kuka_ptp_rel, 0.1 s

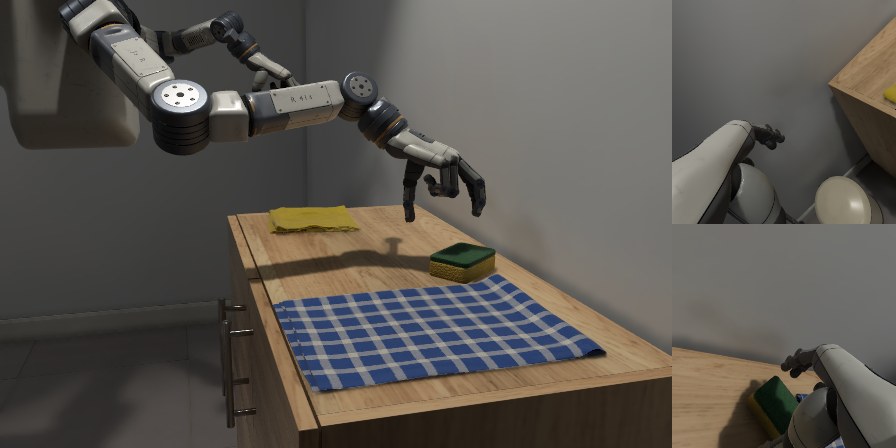R joints 36 49 -29 81 23 -62 48, 568 -404 86, 16 -9 -98, 85 -49 18, 88, tips 15 -5 124, 24 98 125, 7 98 125, -10 40 66, -21 39 59. L joints 58 76 -51 133 62 -71 45, 407 212 198, 4 -1 -100, -98 20 -4, 96, tips 15 12 123, 24 -106 124, 7 -106 125, -9 -41 66, -21 -39 59. Torso joints 574. Camera 179 -1264 309, 24 94 -25, 97 -24 0

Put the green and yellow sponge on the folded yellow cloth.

R: PTP_REL {A1 1.62, A2 -1.60, A3 0.05, A4 -2.60, A5 -2.50, A6 -2.00, A7 2.30}
